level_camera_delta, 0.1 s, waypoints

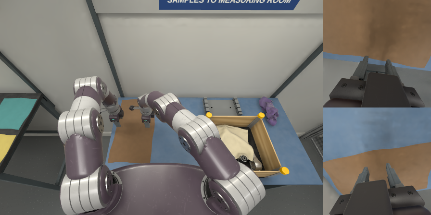R -88 868 471, 0 100 -1, -4 -1 -100, 50. L -273 867 475, 0 100 -1, -4 -1 -100, 51. Base. Head 0 56. Camera 956, 0 83 56, 100 0 0

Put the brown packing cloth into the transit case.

R497522501501500500500 L497522500500500500500 B500500500 E504501
